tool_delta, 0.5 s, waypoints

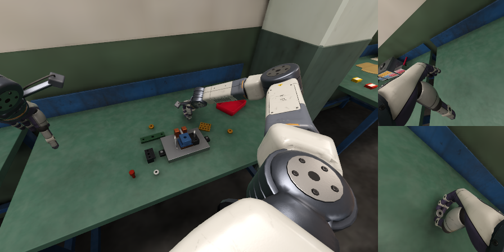R -5 567 686, -1 100 4, -38 -4 92, 15, tips 16 33 123, 23 63 125, 6 62 124, -10 43 56, -22 42 51. L -412 329 318, 0 100 0, 72 0 -69, 96, tips 15 12 123, 21 -106 124, 4 -106 125, -13 -107 122, -28 -104 102. Base. Head -46 43. Camera 582, 0 68 73, 100 0 0

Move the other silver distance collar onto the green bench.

R500500501500500500510t500495500i500505500m500505500r500500500l501499501 L500500500 B500500500 E500500
